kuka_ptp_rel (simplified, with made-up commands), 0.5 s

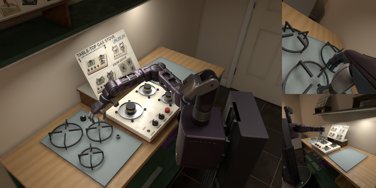R joints 87 63 -94 100 82 -47 9, 538 -237 925, 0 0 -100, 87 50 0, 47, tips 12 10 105, 20 69 105, 5 69 105, -8 34 56, -18 33 50. Torso joints 633. Base. Camera 196 664 1873, 9 -77 -64, -99 -12 0

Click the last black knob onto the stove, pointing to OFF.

PTP_REL {A1 -1.66, A2 -5.06, A3 0.05, A4 -11.24, A5 -9.50, A6 -0.73, A7 17.01}
